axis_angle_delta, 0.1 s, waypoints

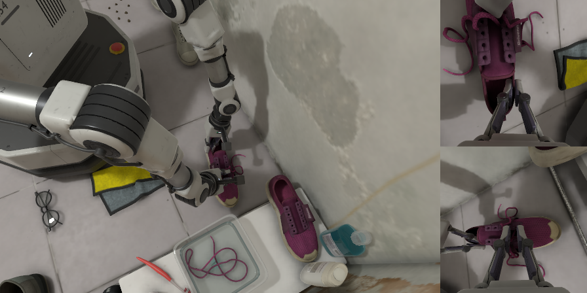R 624 -84 99, 29 54 -79, 49 -79 -37, 13. L 538 6 63, -11 -35 -93, -85 -45 27, 3. Camera 648 -360 947, -8 40 -91, 95 32 5

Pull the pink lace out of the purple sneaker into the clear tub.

right position: 0.0 0.0 0.0; rotation: -0.82 0.27 -0.51 0.3
left position: 0.0 0.0 0.0; rotation: -0.50 -0.79 0.35 1.1; gripper: 0.0
